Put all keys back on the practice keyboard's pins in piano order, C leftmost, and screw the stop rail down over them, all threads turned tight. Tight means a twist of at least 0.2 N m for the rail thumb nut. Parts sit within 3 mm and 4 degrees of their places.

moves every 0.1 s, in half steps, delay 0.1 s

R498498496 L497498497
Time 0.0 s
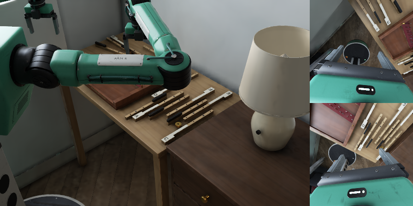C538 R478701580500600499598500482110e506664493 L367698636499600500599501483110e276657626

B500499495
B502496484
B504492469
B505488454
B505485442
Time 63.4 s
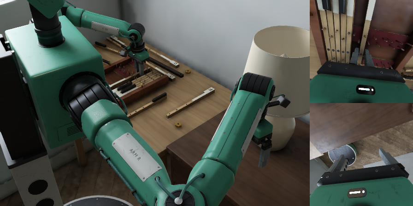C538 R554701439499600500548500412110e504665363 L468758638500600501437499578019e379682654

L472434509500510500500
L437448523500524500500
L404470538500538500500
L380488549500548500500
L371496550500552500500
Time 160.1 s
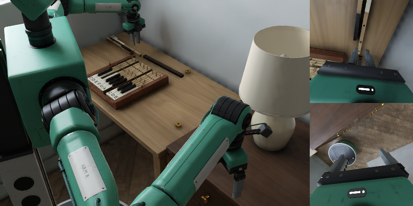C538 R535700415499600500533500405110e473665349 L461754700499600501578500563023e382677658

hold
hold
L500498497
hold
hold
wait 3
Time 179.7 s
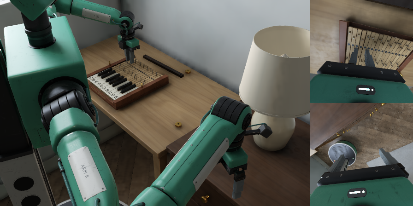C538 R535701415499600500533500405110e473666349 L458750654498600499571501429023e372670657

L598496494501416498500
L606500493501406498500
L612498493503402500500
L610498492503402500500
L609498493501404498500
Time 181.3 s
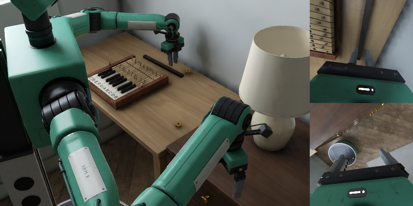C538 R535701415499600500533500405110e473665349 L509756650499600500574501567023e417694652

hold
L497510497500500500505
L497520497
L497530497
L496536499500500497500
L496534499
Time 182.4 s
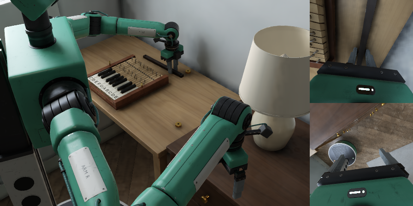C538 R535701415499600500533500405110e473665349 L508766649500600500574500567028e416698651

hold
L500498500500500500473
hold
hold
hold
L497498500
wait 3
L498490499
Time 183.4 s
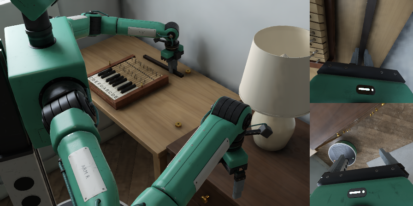C538 R535701415499600500533500405110e473665349 L509766650500600500574500567017e417698651

L497476497
L491446495
L482424488
L456418469
L429428445499502502500e444460521
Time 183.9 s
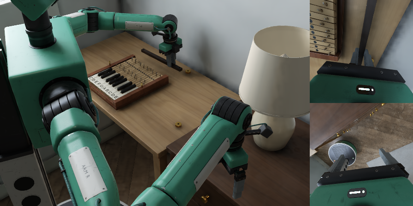C538 R535701415499600500533500405110e473665349 L506754647501600500574499567017e414694652

L406456429499504502500
L395480420499504502500
L390496413499504502500
L392500414499504502500
L398500419497504503500
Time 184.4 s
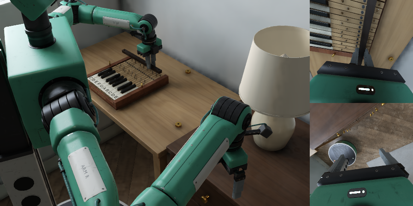C538 R535701415499600500533500405110e473665349 L480746627501600501576499565017e394685657

L412500431
L438500452499502502500
L466500475
L486500489
hold
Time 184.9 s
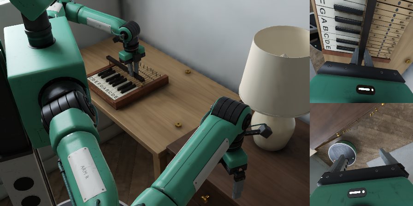C538 R535701415499600500533500405110e473666349 L463746614500600500577500563017e382679658

L497500500
hold
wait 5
L500500500
L500506500
L500510500
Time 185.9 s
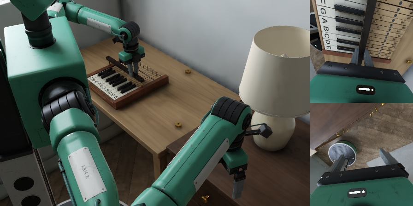C538 R535701415499600500533500405110e473666349 L464747614499600500577501563017e383680658

L500508500
L500508500
L498508499
L498506499
hold
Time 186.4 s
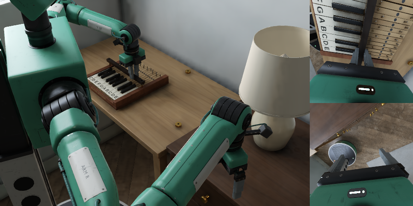C538 R535701415499600500533500405110e473666349 L464749614499600500577501563017e383681657

hold
hold
L497502500
L497506500
L497508500
L500510500
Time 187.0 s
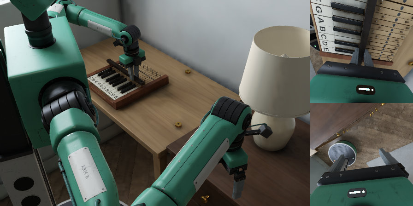C538 R535701415499600500533500405110e473666349 L464750614499600500577501563017e383681657

L500510500
L497510500
L497510500
L497508500
L498504499
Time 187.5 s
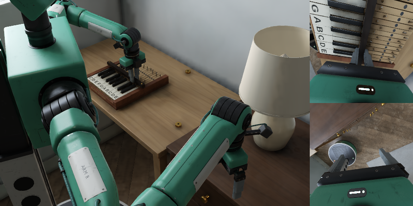C538 R535701415499600500533500405110e473666349 L464753614499600500577501563017e383682657

hold
hold
L499500502
L499500502500502500510
L497500500500502500509
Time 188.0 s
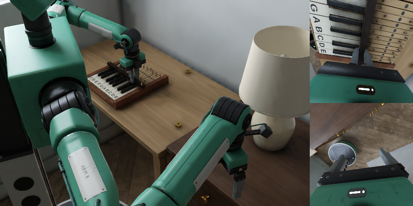C538 R535701415499600500533500405110e473666349 L464754614499600500578501563027e384682657

hold
hold
hold
hold
L499486502501498498511
L502474501501500498500
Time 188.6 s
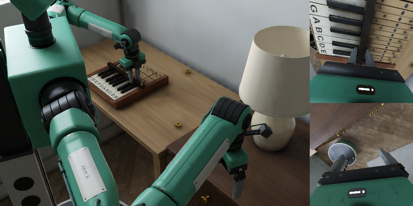C538 R535701415499600500533500405110e473666349 L464754614499600500578501563026e384682657

L509474505500508500500
L523482513502518501500
L557490531502542501500
L590496548502566501500e571526498
L611500557503580500500
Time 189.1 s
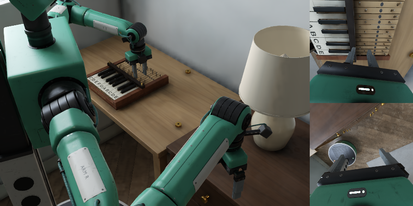C538 R535701415499600500533500405110e473666349 L476749621499600501593501537037e392685657

L620498562504588498500
L623498564504590498500
L625498565504590498500
L625498565504590498500
L620500562504588495500
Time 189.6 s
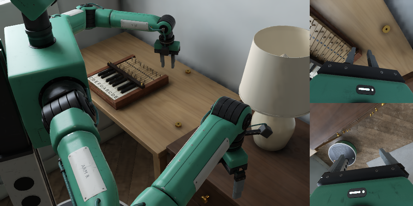C538 R535701415499600500533500405110e473665349 L506749636500600503593501464037e412690654

L599512550504572495500
L572524538503554497500
L539530522503530497500
L514528509503512497500
L500516503
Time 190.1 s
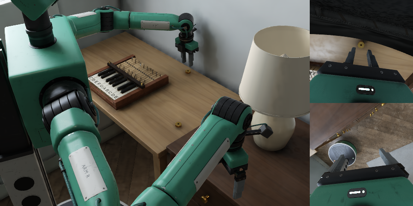C538 R535701415499600500533500405110e473665349 L527754645503600503564500423037e432692647

L499504502
hold
L498500499500500500500
hold
L497498500
hold
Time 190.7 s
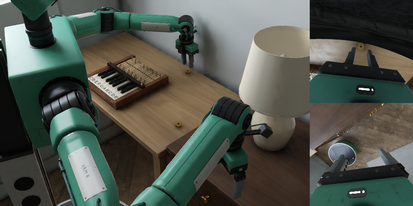C538 R535701415499600500533500405110e473665349 L527756646504600503564500423037e432692647

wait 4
L499508502
L499520502
L499530502
L497534503
L497532503
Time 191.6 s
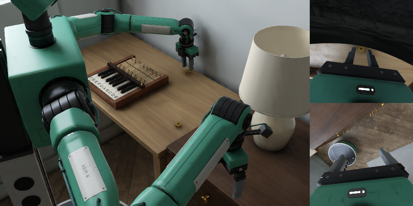C538 R535701415499600500533500405110e473665349 L527761646503600503564500423037e432694646

L497526500
L497516500
L498508499
hold
L497500500
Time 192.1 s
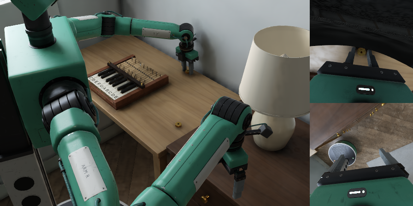C538 R535701415499600500533500405110e473665349 L527766646504600503564500423037e433696645

hold
hold
L500498500500500500463
hold
hold
hold
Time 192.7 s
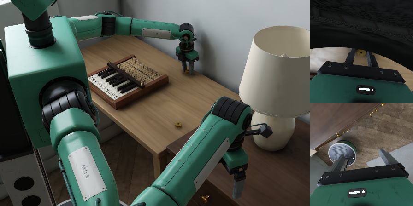C538 R535701415499600500533500405110e473665349 L527766646503600503564500423037e433696645

hold
hold
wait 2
L497490500
L496476499
L492446501500494500500
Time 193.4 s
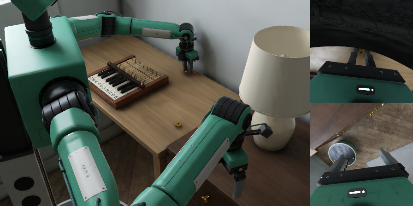C538 R535701415499600500533500405110e473665349 L527764646504600503564500423026e433696646

L480422502500484500500
L455416505500462500500
L425428506500436500500
L403454509497416500500
L389478510497404500500
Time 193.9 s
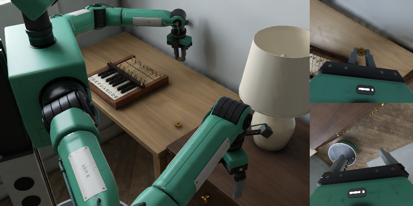C538 R535701415499600500533500405110e473665349 L512746647503600505591500458026e418688653

L383494511499400502500
L384500509499400502500
L383502508499398502500
L384500506499400502500
L383500508499398502500
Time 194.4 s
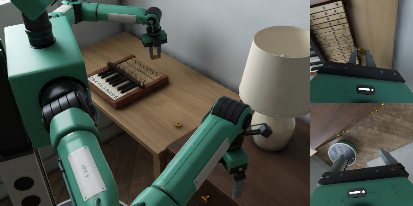C538 R535701415499600500533500405110e473665349 L485746650498600505592500540026e397684657

L384500509500398500500
L386500507500400500500
L384498506499400502500
L387498506497400500500
L390498506500402500500
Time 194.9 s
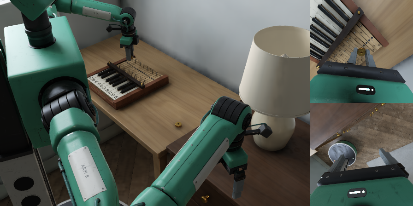C538 R535701415499600500533500405110e473665349 L451746653495600501512499599026e365664656

L398498505500408500500e430430472
L411498505499420502500
L438498504499444502500
L466500501499472502500
L487500500500488500500
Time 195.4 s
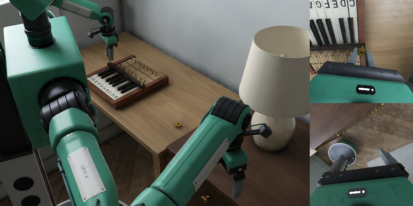C538 R535701415499600500533500405110e473666349 L432746654495600498454499589026e352650650

hold
hold
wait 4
L500500500
L500506500
L498510499
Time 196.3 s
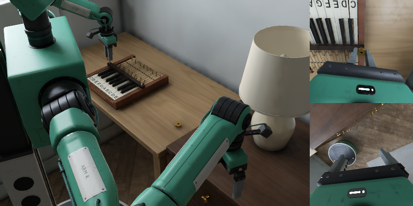C538 R535701415499600500533500405110e473666349 L431746654495600498451499587026e351649649

L498510499
L497508500
L497508500
L498508499
L498508499
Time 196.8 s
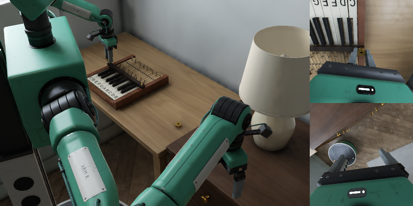C538 R535701415499600500533500405110e473666349 L431749654495600498451499587026e352650650

L498508499
hold
hold
L500502500500500500510
L500502500500500500508
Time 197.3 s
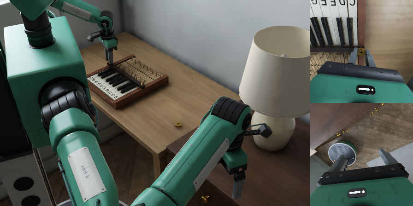C538 R535701415499600500533500405110e473666349 L431750654495600498451499587025e353651650

hold
hold
hold
hold
L498498499500500497500
L498498499501500496500
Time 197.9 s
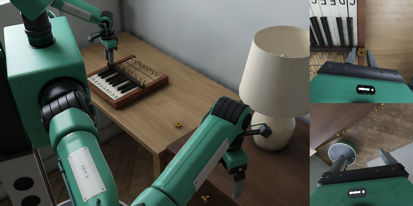C538 R535701415499600500533500405110e473666349 L431751654495600498451499587033e353651650

L498498499502500494500
L497498500502500494500
L497498500502500494500
hold
L500498500501500498500
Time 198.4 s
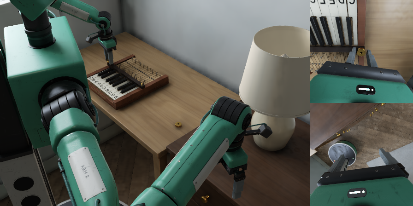C538 R535701415499600500533500405110e473666349 L431751654500600500451500587033e351649649

hold
hold
hold
L498500499500518500485
L498500499500538500500
L498500499501566498500
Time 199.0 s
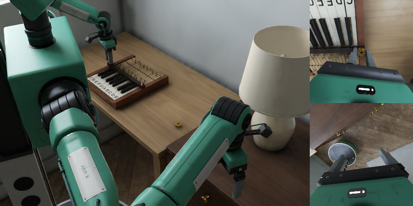C538 R535701415499600500533500405110e473666349 L431751654500600500459500591026e351649649

L498500499501590498500
L498500499500600500492
L497500500500604500500
L497500500501604498500
L497500500501604498500e500506500
